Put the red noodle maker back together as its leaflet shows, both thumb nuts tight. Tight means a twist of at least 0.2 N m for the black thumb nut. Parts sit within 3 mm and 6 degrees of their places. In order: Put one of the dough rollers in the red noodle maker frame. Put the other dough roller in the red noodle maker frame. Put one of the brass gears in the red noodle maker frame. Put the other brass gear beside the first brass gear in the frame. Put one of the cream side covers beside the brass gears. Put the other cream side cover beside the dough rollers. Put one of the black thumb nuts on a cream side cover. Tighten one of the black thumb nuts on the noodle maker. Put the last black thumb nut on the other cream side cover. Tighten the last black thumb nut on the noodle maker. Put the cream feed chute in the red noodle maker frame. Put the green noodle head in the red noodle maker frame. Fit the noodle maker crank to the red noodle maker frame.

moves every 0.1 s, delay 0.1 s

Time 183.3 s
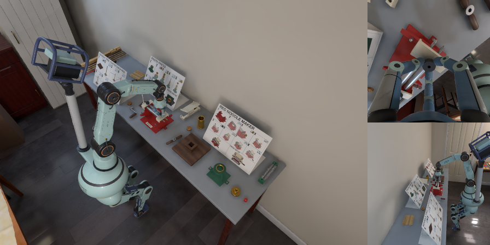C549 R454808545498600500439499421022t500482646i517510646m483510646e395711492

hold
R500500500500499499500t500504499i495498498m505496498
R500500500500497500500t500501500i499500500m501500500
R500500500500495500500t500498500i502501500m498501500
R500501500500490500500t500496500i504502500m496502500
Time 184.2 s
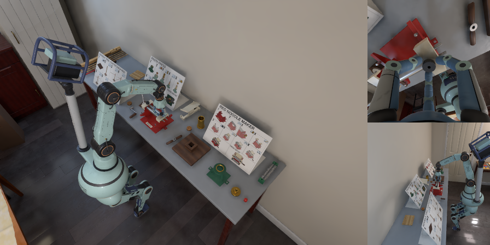C549 R454808545499600500478500403035t500475647i522513646m478512647e395711492

R500500500500446500500
R500500500501447501500
R500500500500445501500
R500500500500446500500
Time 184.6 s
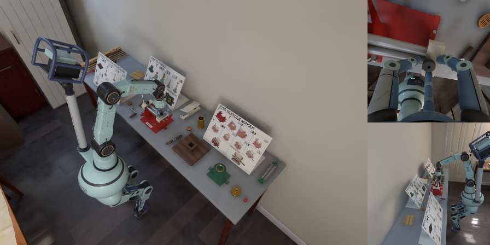C549 R454808546499600500557501418037t500474647i523513646m477513647e395711492

R500500500501446500500
R500499500501445500500
R500500500500445500500
R500500500500445500500
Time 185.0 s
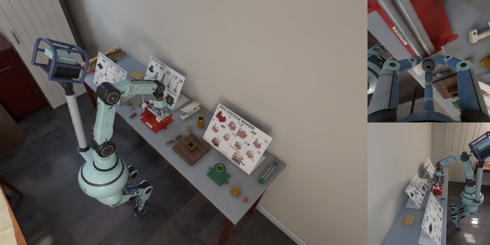C549 R454808546500600501599500485037t500474647i523513646m477513647e394710491

R500500500500446500500
R500500500500446500500
R500500500500446500500
R500500500500445500500
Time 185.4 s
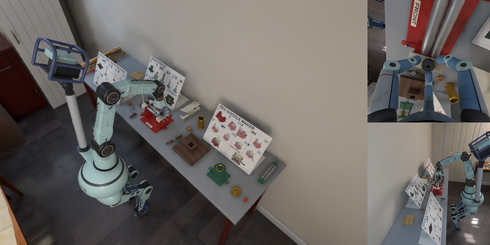C549 R454808546500600501578500563037t500474647i523513646m477513647e394710491

R500500500500445500500
R500500500500445500500
R500500500500445500500
R500500500500446500500
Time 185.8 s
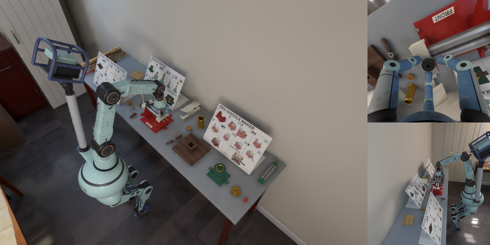C549 R454808546499600501505499600037t500474647i523513646m477513647e394710491

R500500500500446500500
R500500500500445500500
R500500500500445500500
R500500500500446500500t500505500i495497500m505497500
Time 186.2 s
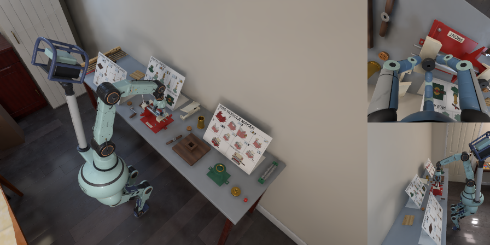C549 R454808546499600501429498571037t500474647i523513646m477513647e395711491

R500500500500446500500i491495500
R500500500500446500500t500505500i494497500
R500500500500446500500t500505500i496497500m505497500
R500500501500450500500t500505500i501499500m505497500
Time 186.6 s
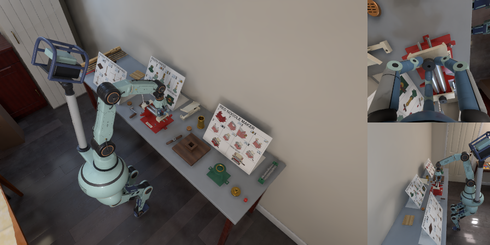C549 R454808545498600500400498495027t500478647i517511647m481511647e395711492

R500500501500468500500t500502499i497496498m503498498
R500500500501493500500t500505497i492493495m507497496
R501501500501520500500t500507496i488491494m509495495
R501500500500541500500t500506498i491493496m507497497
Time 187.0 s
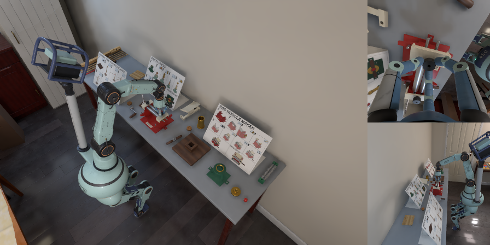C549 R453808545499600501410499456024t500480647i517511647m484510646e395711492

R500500500499550500500t500506498i490494496m506495497
R500500500499552500500t500506497i489494495m507494496
R500500500500552500500t500508496i488493494m508493495
R500500500500552500500i487493494
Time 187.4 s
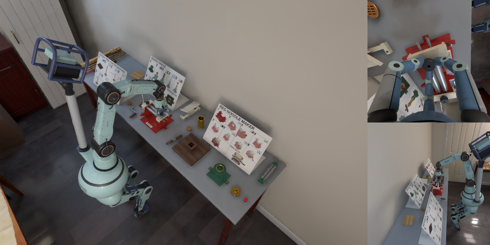C549 R454808546498600500402498518023t500480647i517510647m484510646e395711492

R500500500500551500500
R500500500500551500500
R500500500499552500500m508494496
R500500500499552500500
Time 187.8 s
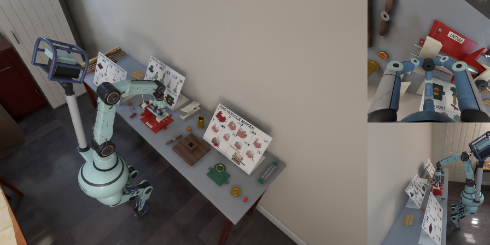C549 R454808546499600501444498583023t500480646i517510646m484509646e395710491

R500500500500553500500
R500500500500552500500
R500500500500552500500
R500500500500552500500
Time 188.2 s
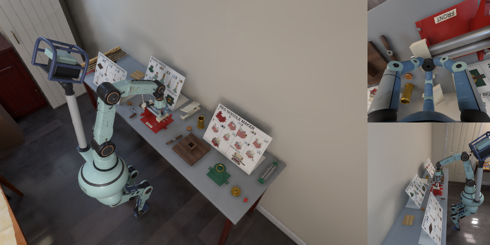C549 R454808545499600501519499598023t500480646i516510646m484509646e395711491

R499500500500553500500i489495495
R499500500500551500500
R499500501500552500500
R500500501499552500500
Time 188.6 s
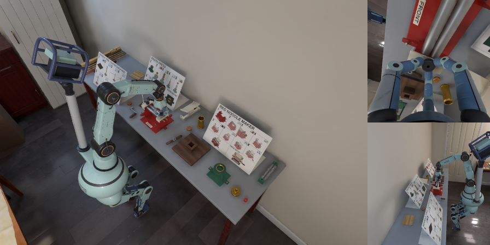C549 R454808545499600501583500556023t500480646i516510646m483509646e395710491

R500500501499552500500
R500500501500552500500
R500500501500551500500
R500500501500552499500
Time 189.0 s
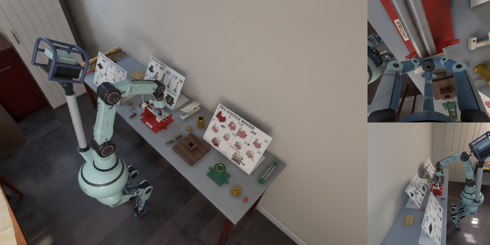C549 R454808545499600500598501481023t500480646i515511646m483509646e395711492

R500500501500552499500
R500500501500552500500
R500500501500553500500i490492495m510494495
R500500501500553500500
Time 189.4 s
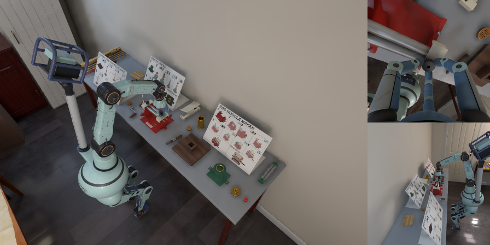C549 R454808545499600500548500412023t500480646i515511646m483509646e395711492

R500500501500552500500
R500500501500551500500
R500500501500552499500
R500500501500548499500
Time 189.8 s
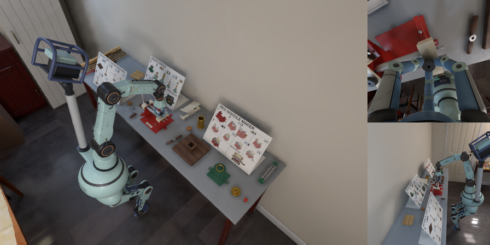C549 R454808545498600500480500402023t500480646i516510647m484510646e395711492

R500500501500531500500
hold
Ri488494494
hold
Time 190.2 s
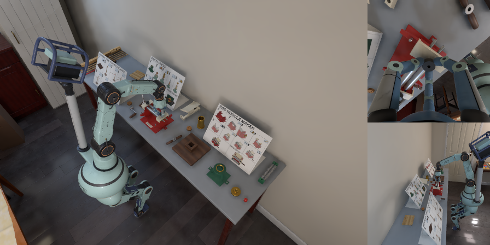C549 R453808545499600500438499421023t500480646i516510647m484510646e395711492

Rt500506498i491495496m507495497
R501500501500498500500t500502499i497498499m502498499
R500500501500497500500t500499500i501500500m499501500
R500500501500495500500t500497500i503501500m497501500
